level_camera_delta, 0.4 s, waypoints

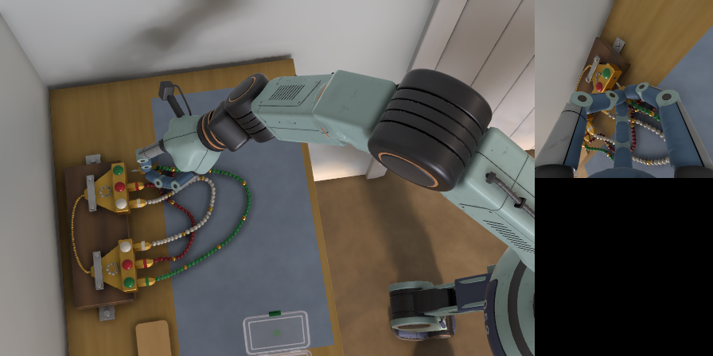R -180 1254 406, -70 70 -12, 69 71 12, 1, tips 0 -5 141, 11 3 143, -10 3 143. Base. Camera 1299, 1 96 30, 100 -1 0

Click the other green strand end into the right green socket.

R493501502499497500509t500507496i472491479m528493480
